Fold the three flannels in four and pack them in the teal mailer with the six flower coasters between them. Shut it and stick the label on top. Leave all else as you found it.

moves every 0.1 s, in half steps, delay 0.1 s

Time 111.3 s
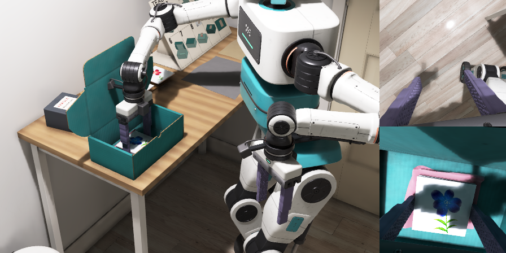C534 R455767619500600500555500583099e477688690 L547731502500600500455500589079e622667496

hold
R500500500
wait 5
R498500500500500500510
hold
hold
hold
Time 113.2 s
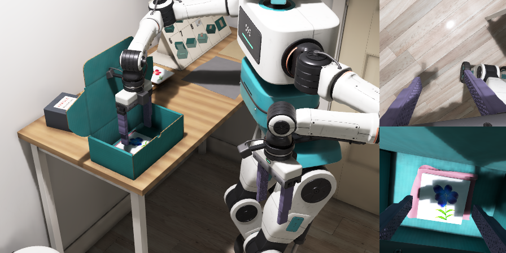C534 R455755619500600500554501584109e476682691 L547731502500600500455500589079e622667496

R519442508
R519456506
R511478505
hold
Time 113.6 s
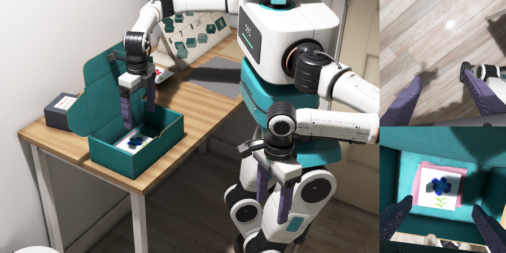C534 R459742620500600500555501584109e476676694 L547731502500600500455500589079e622667496

R500500500
R500500500
R502500500500500500493 L498500501
R507496506500496500500 L487500513
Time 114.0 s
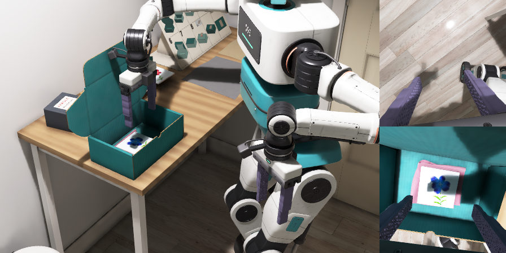C534 R459741621500600500555500584109e476676694 L547731502500600500455500589079e622667496

R512492509500492500484 L476502525
R516490512500488500500 L465502535500502500500
R519488515500486500489 L458502542
R523486518500484498500 L452502548500502500500
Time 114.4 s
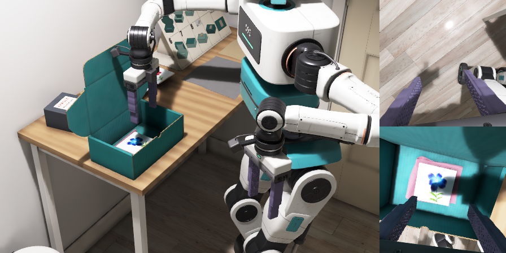C534 R462740623500600500549500587084e476675696 L541732508500600500455500589079e616666492

R527486516500482498493 L447502551
R527488515500480500500 L442502556500502500500
R526490510502480500500 L439502562502504500497
R524494503502478499500 L436504565
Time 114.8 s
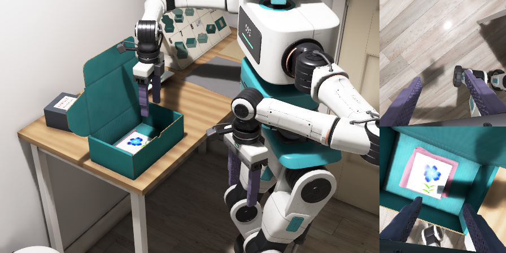C534 R468737626500600500536500593075e477674700 L529732520501600500457501590079e597666484

R523496497500478498500 L433504567501502502500
R526498496500476500500 L429502568500502502497
R526498496500476500500 L428502572500504502500e373500510
R526500494500476500500 L426504573e379496519
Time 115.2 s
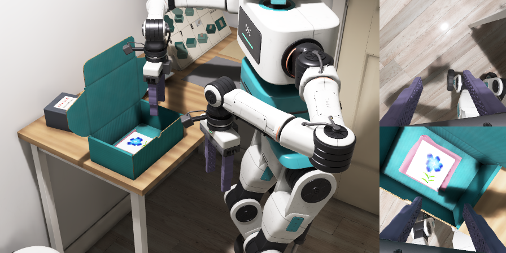C534 R474736626500600501517500599075e477673700 L512733536500600499459501591076e563668482

R526500494499476498500 L426504571502502500500
R526498494500476498500 L428502572502502500500
R526498494500476500500 L428502572501504502500
R526498496500476500500 L430504570
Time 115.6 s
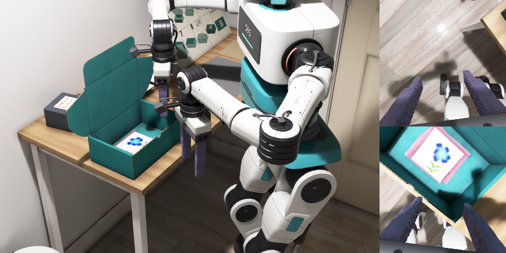C534 R479736624500600501501499600075e477673699 L498733550501600500460500592076e544668488

R524498495500478500500 L433504569500504502500
R524498495500478500500 L434502565
R522500495500478500500 L437502561
R521500497500480498500 L439502558501502502500e444494555
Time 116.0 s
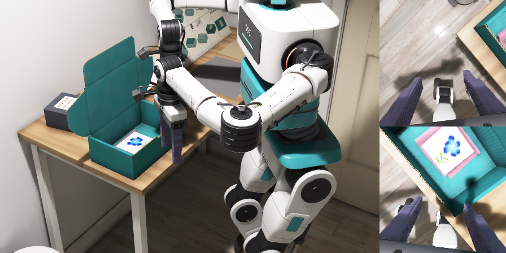C534 R485735623500600500481500598075e476673697 L482734566501600499462501593076e521669503

R519500496500482498500 L444502555
R517498496500484500500 L450502548502502500500
R515498495500486500500 L455502543502502500500
R513500497500488500500 L463502537500502502500
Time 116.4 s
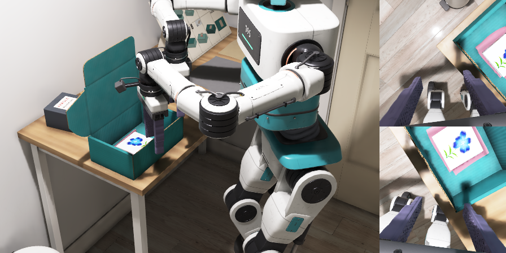C534 R489735623500600501470499595075e476674696 L471735576501600500463500593076e514668512

R511500498498490500500 L470502530500502502500
R506500499 L482500516
R502500500500498500500
L500500500
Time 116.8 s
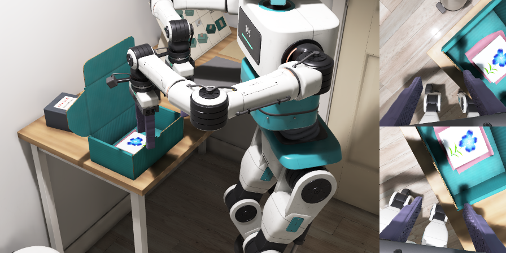C534 R490735622500600500464500593075e476674696 L466735581500600500464500593076e509668520

hold
hold
B493500500
B481500500
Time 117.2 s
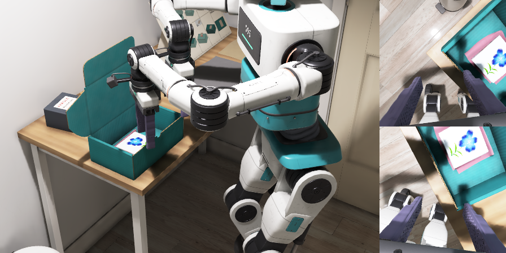C534 R491735622500600500464500593075e477674696 L467735582500600500464500593076e510668520

B467500500
B456500500
B447500500
B441500499
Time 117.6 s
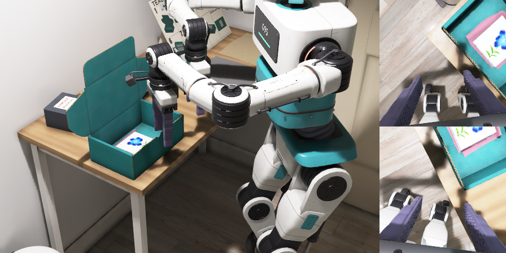C534 R509735626500600500464500593075e494674699 L484735585500600500464500593076e527668523

B438500499
B439500500
B443500500
L498500500 B450500500
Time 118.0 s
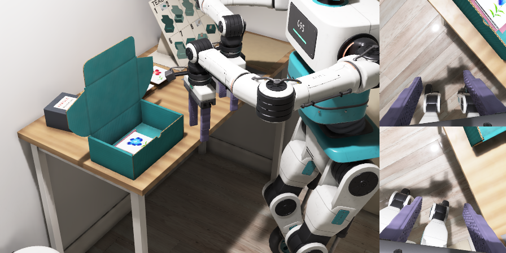C534 R535735632500600500464500593075e521674705 L511735591500600500464500593076e553668529

B459500500
R498500500 B471500500
B484500500
B496500498
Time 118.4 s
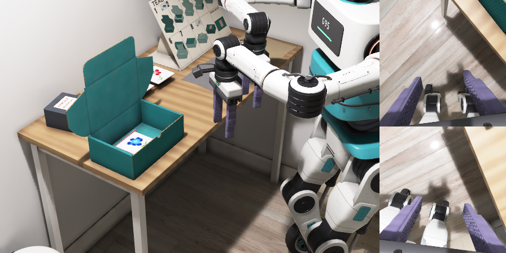C534 R548735635500600500464500593075e533674708 L524735594500600500464500593076e565668532

B501500492
B501500483
B500500473
L501500502 B500500463
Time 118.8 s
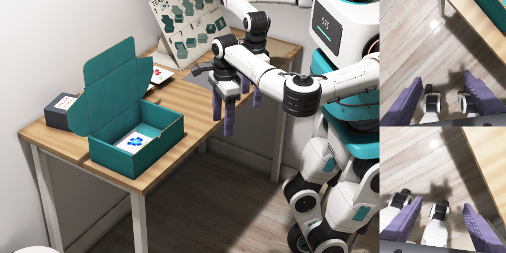C534 R548735637500600500468500595075e536674710 L522735598500600500468500595076e564668533

R500500502 B499500455
B499500447
L501498502 B500500440
B500500434
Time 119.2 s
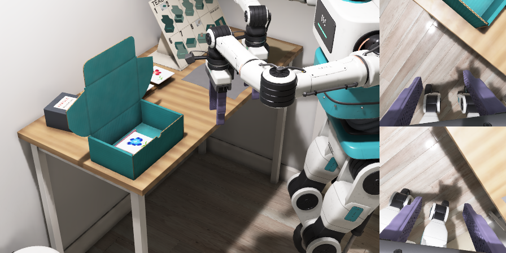C534 R550735650500600500482500598075e547674723 L519735614500600500482500598076e551668544

L498500501 B500500429
R502500500500502500500 B500500425
B500500422
B500500421
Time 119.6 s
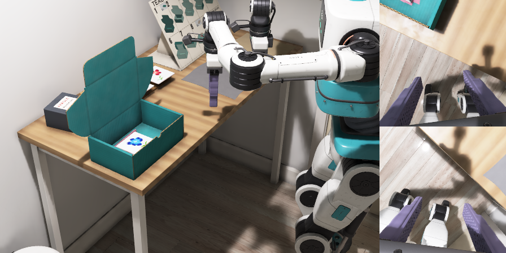C534 R556735668500600500505500600075e568674739 L517735640500600500504500600076e534668564

B500500420
B500500421
B500500423
B500500426
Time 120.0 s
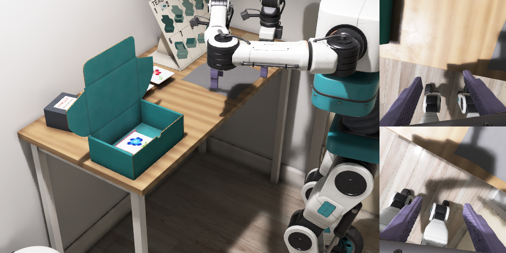C534 R567735686500600500529500596075e596674752 L523735668500600500528500596076e521668590

B500500430
B500500435
B500500442
B500500449
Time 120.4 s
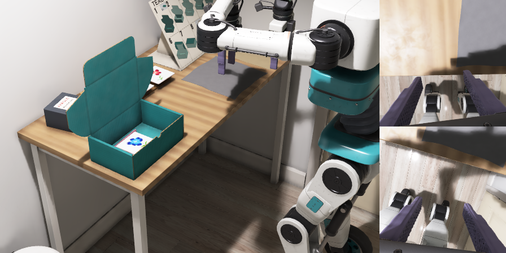C534 R581735699500600500550500587075e628674757 L534735692500600500549500587076e513668620

B500500457
B500500466
R498500500 L499500498 B500500475
B500500484
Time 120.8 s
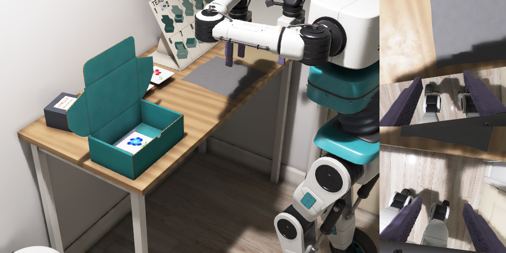C534 R588735705500600500559500581075e642674757 L541735703500600500558500581076e513668633

R498500500500498500500 L499500498
B508500499
B521500501
B536500500
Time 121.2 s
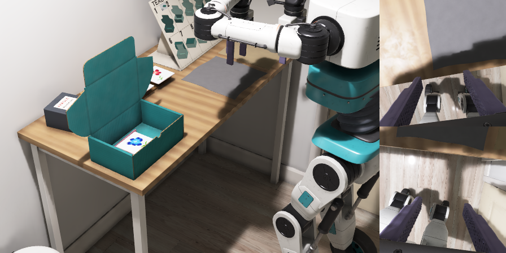C534 R588735706500600500559500581075e642674758 L540734705500600500559500580076e512668635

B548500500
B556500500
B559500500
B557500499
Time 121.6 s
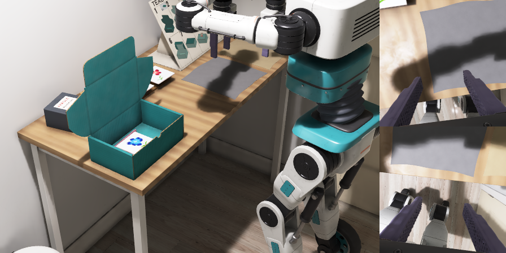C534 R570735724500600500559500581075e624674776 L522735723500600500559500581076e494668653

B551500499
B541500500
B528500500
B513500500
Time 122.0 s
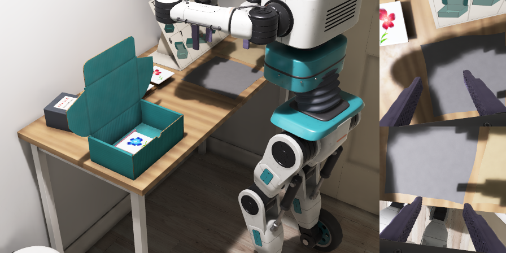C534 R556735738500600500559500581075e611674790 L509735736500600500559500581076e480668667

hold
hold
hold
hold
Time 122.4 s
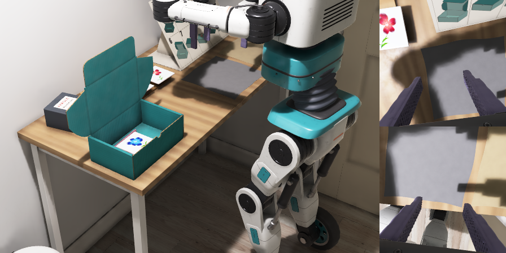C534 R557735738500600500559500581075e611674790 L509735736500600500559500580076e480668667

hold
hold
R496514493 L504514509
R491530488 L510530521
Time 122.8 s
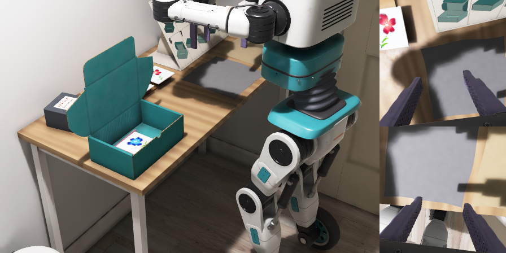C534 R556735738500600500559500581075e611674790 L509735737500600500559500581076e480668667

R488544483 L514542528
R485552478 L517548533
R484558474 L520556537
R482562471 L520562539
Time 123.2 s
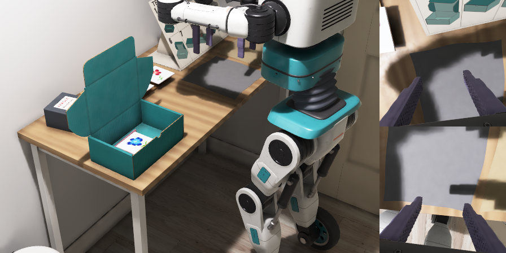C534 R553745734500600500559500581075e607679788 L512745743500600500559500581076e483673673

R483564476 L518564539
R486564480 L517564535
R491564488 L511564523
R496560493 L506562512
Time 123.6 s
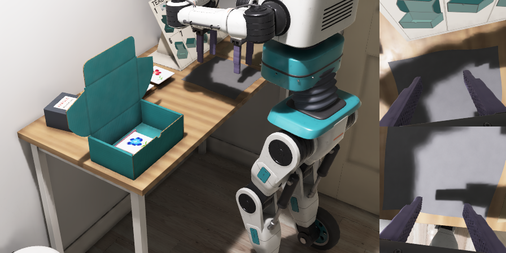C534 R550759729500600500559500581075e601686784 L516759751500600499559500580076e490680681

R497550495 L501554504
R499538498 L501542502
R499522498 L501522502
L502506500
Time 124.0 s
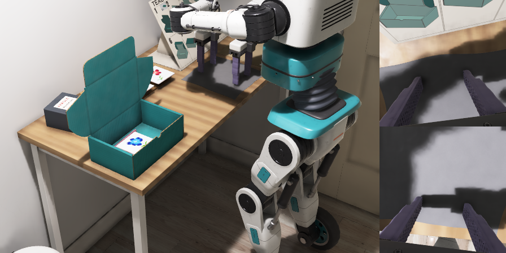C534 R550770728500600500559500581075e601693782 L517770752500600500559500580076e493686683

L500500500
hold
hold
R500502500 L500502500
R500504500 L500506500
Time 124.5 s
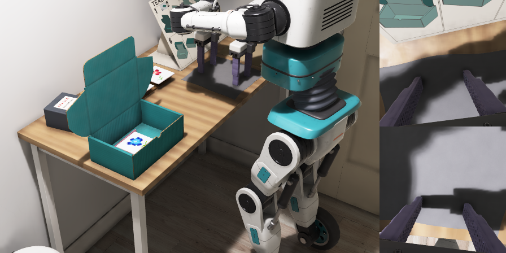C534 R550770728500600500559500581075e601693782 L517770752500600500559500580076e493686683

R500506500 L500508500
R500506500 L500508500
R500506500 L500508500
R500506500 L500508500
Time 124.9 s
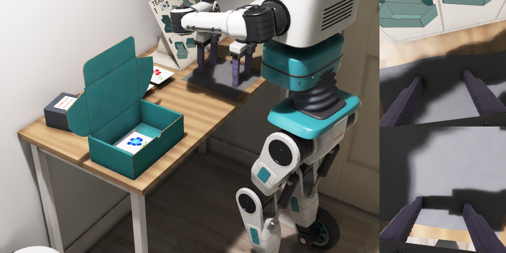C534 R550771728500600500559500581075e601693782 L517771752500600500559500580076e494687683

R500506500 L500510498
R500508500500502500490 L500510498500500500490
R500508500500502500490 L500508500500500500490
R500506500500500500490 L500508500500500500490
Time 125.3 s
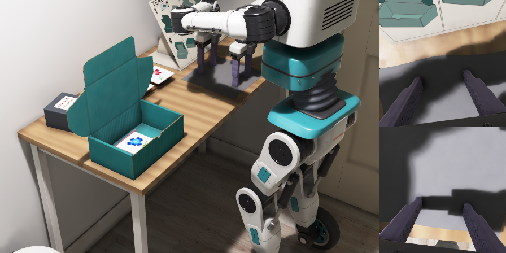C534 R550771728500600500560500580075e601693781 L517771752500600500559500580076e494687683

hold
R502506500500500500490 L500508498500500500497
hold
hold
